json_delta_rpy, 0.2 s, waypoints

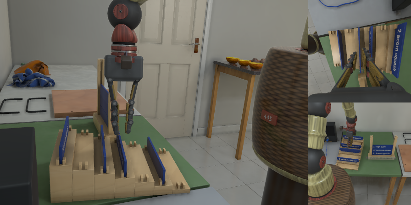R 600 -65 944, 1 12 -99, 100 -7 0, 17. Camera 732 587 1207, -30 -91 -28, -95 29 7

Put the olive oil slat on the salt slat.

{"arm": {"position": {"x": 0.0, "y": -0.3, "z": -2.3}}}
